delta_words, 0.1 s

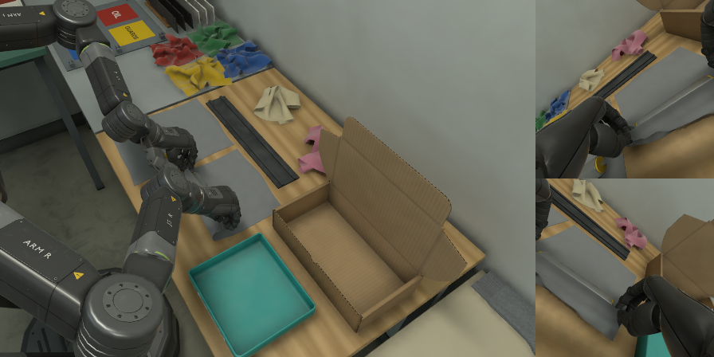R -110 793 561, 2 100 1, 84 -2 55, 0, tips 17 45 122, 24 56 125, 4 53 124, -12 50 121, -28 52 110. L -216 791 727, 2 100 1, -84 2 -54, 0, tips 14 -45 122, 17 -57 126, 4 -51 123, -13 -49 121, -28 -51 109. Base. Camera 841, 0 76 65, 100 0 0

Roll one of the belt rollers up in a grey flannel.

R right 6 up 1 away 4t502523488i496484493m500494497r500500500l500500500 L right 5 away 4t505477488i502519492m501505498r500500500l500499500 B500500500
